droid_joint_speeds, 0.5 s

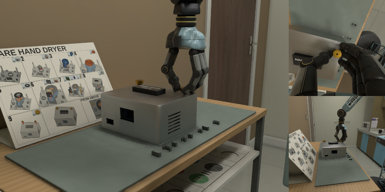R joints -12 24 -23 117 14 41 141, 618 -71 150, 1 0 -100, -94 -33 -1, 25, tips 0 -24 176, 30 16 177, 0 24 179, -30 15 177. Torso joints 522. Camera 14 625 339, 73 -64 -24, -66 -75 -1

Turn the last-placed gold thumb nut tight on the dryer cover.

[0.31, -0.04, 0.37, -0.02, -0.23, 0.01, -1.49, 0.75, 0.000, -0.015, 0.001, 0.000, 0.019, 0.000, 0.000, 0.014, -0.001, 0.000, 0.019, 0.000, 0.000]
